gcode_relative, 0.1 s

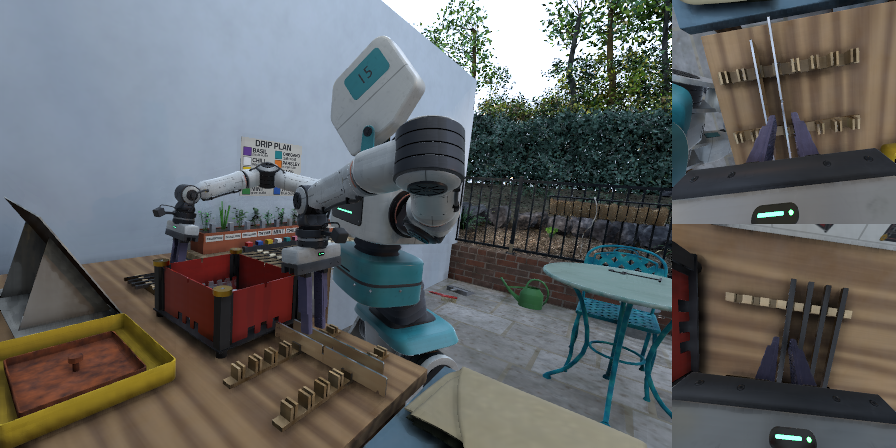R 586 -303 41, 12 7 -99, 47 -88 0, 19. L 288 206 78, -5 9 -99, 88 47 0, 28. Base. Camera 500 822 387, -37 -92 -14, -93 36 7

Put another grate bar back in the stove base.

T1 G91 G1 X0.1 Y-0.1 Z-3.5 A0.0 B0.1 C0.0 S0.0
